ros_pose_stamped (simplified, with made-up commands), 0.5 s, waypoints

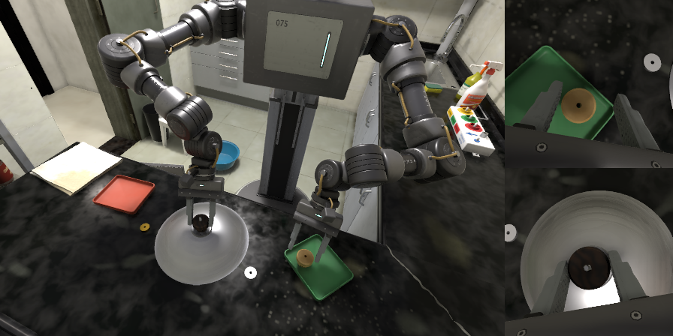R 597 -147 847, 50 11 -86, 21 -98 0, 45. L 592 138 833, 55 -12 -83, -22 -98 0, 61. Camera 958 59 1418, -72 -15 -68, -26 96 6
right_pose: {position: {x: 0.5968, y: -0.1469, z: 0.8469}, orientation: {x: -0.959, y: -0.102, z: -0.262, w: 0.030}}
right_gripper: {position: 0.0452}
left_pose: {position: {x: 0.5924, y: 0.1377, z: 0.8328}, orientation: {x: 0.950, y: -0.107, z: 0.291, w: 0.032}}
left_gripper: {position: 0.0607}

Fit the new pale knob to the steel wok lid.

right_pose: {position: {x: 0.5972, y: -0.1472, z: 0.8466}, orientation: {x: -0.959, y: -0.102, z: -0.262, w: 0.030}}
right_gripper: {position: 0.0351}
left_pose: {position: {x: 0.5877, y: 0.1458, z: 0.8317}, orientation: {x: 0.951, y: -0.105, z: 0.290, w: 0.031}}
